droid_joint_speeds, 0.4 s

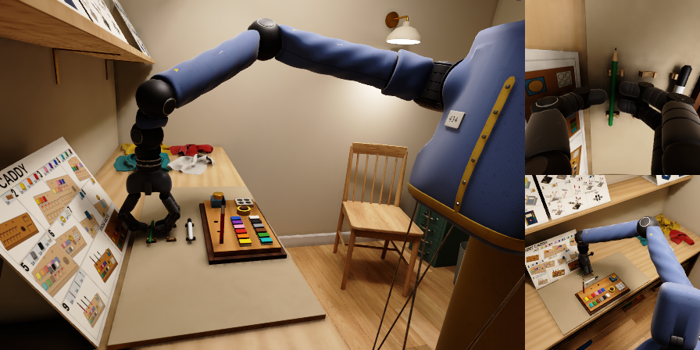R joints 103 18 -127 76 -61 19 -38, 914 -131 824, -1 -1 -100, -99 -14 1, 16, tips 0 -20 159, 15 19 160, -15 19 160. Torso joints 658. Base. Camera 740 646 1237, -15 -94 -30, -99 13 8

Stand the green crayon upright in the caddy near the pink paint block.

[0.00, 0.00, 0.00, 0.00, 0.00, 0.00, 0.00, 0.96, 0.000, 0.013, 0.000, 0.000, -0.013, 0.000, 0.000, -0.015, 0.000, 0.000, 0.000, 0.000, 0.000]
